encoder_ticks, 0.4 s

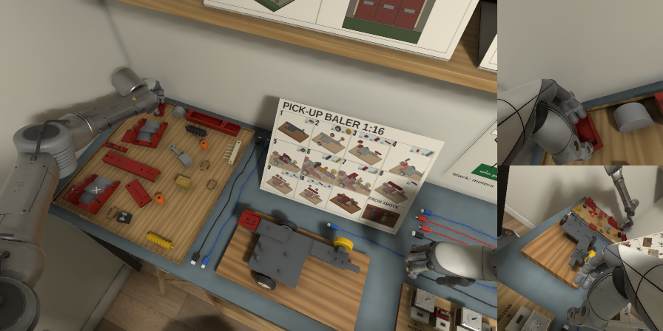R joints 53 55 -45 89 108 -81 -65, 632 -249 149, 0 1 -100, -23 97 1, 40, tips 14 23 134, 25 79 135, 6 79 135, -11 79 131. L joints 43 63 -60 48 61 -37 46, 689 737 34, 0 0 -100, -79 -61 0, 40, tips 14 -23 134, 25 -79 135, 7 -79 135, -11 -43 71. Torso joints 806. Base. Camera 274 -42 852, 42 35 -84, 61 -79 -2
2656,2672,1541,3065,3274,1123,1305,40,14,23,134,25,79,135,6,79,135,-11,79,131,2543,2768,1371,2593,2745,1628,2570,40,14,-23,134,25,-79,135,7,-79,135,-11,-43,71,806,0,0,2048

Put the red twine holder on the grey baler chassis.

2657,2673,1541,3065,3275,1122,1306,40,14,23,134,25,79,135,6,79,135,-11,80,131,2545,2748,1371,2615,2610,1514,2837,41,14,-22,134,26,-79,135,7,-80,135,-11,-43,71,805,0,0,2048
